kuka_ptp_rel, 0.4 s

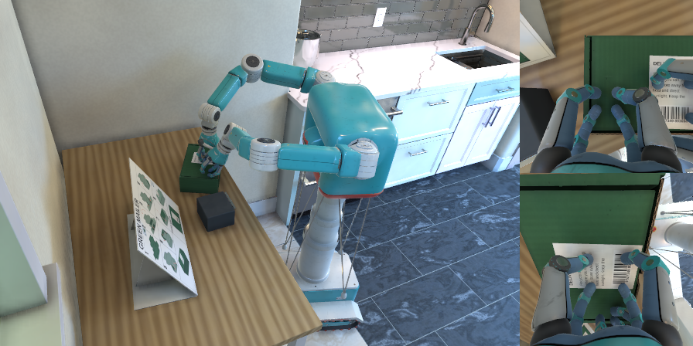R joints 98 34 -102 75 107 -67 -73, 534 -119 889, 3 0 -100, -62 78 -2, 55, tips 0 -33 123, 35 0 123, 0 35 123, -32 0 123. L joints 95 20 -93 83 65 -66 -139, 541 -19 895, 50 -5 -87, 53 -77 35, 26, tips 0 20 123, 19 0 123, 0 -20 123, -20 0 123. Torso joints 420. Base. Camera 527 1229 1870, -13 -78 -62, -99 11 7

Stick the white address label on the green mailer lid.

R: PTP_REL {A1 0.28, A2 0.20, A3 0.23, A4 0.13, A5 0.11, A6 -0.37, A7 -0.01}
R: GRIP(62.1)
R: SET_thumb({thumb_x 0.0, thumb_y -7.5, thumb_z -0.6})
R: SET_index({index_x 6.4, index_y 0.0, index_z 0.5})
R: SET_middle({middle_x 0.0, middle_y 5.4, middle_z -0.1})
R: SET_ring({ring_x -9.0, ring_y 0.0, ring_z 0.3})
L: PTP_REL {A1 0.39, A2 0.22, A3 0.26, A4 0.31, A5 0.34, A6 -0.33, A7 -0.06}
L: GRIP(48.8)
L: SET_thumb({thumb_x 0.0, thumb_y 7.5, thumb_z 0.7})
L: SET_index({index_x 6.9, index_y 0.0, index_z 0.0})
L: SET_middle({middle_x 0.0, middle_y -8.8, middle_z -0.5})
L: SET_ring({ring_x -7.6, ring_y 0.0, ring_z -0.5})
